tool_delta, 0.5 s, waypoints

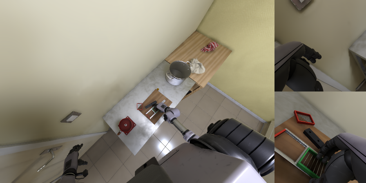R 220 964 174, -1 100 2, -70 -2 71, 45, tips 15 17 124, 23 77 125, 5 77 125, -11 41 64, -27 38 58. L -365 726 -171, 0 100 0, 53 0 -85, 96, tips 15 12 123, 26 -105 124, 5 -106 125, -16 -106 122, -40 -102 103. Base. Head -32 69. Camera 1005, 0 93 36, 100 0 0

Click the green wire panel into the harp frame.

R500491500502500506480t500510500i499487500m500491500r500499502l500500502 B500500500
